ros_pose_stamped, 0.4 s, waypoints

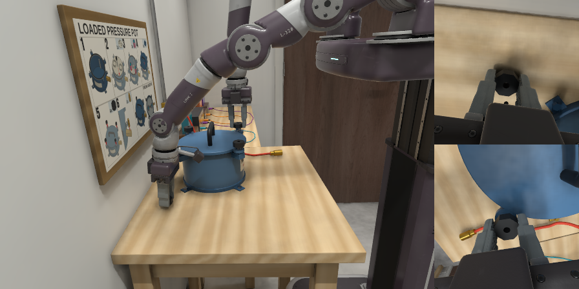R 394 -127 978, 0 0 -100, 99 -13 0, 31. L 603 124 842, 11 -1 -99, -10 -100 0, 31. Base. Camera 396 800 1243, 8 -94 -34, -100 -6 -7
right_pose: {position: {x: 0.3937, y: -0.1274, z: 0.9782}, orientation: {x: -0.752, y: -0.659, z: -0.001, w: 0.002}}
right_gripper: {position: 0.0305}
left_pose: {position: {x: 0.6033, y: 0.1241, z: 0.8425}, orientation: {x: 0.997, y: -0.049, z: 0.055, w: 0.001}}
left_gripper: {position: 0.0305}
base: {forward: 0.0000, left: 0.0000, turn_left: 0.000}

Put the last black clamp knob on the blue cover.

right_pose: {position: {x: 0.3939, y: -0.1273, z: 0.9767}, orientation: {x: -0.752, y: -0.659, z: -0.004, w: -0.001}}
right_gripper: {position: 0.0203}
left_pose: {position: {x: 0.6031, y: 0.1241, z: 0.8487}, orientation: {x: 0.997, y: -0.048, z: 0.054, w: 0.001}}
left_gripper: {position: 0.0204}
base: {forward: -0.0007, left: -0.0001, turn_left: 0.000}
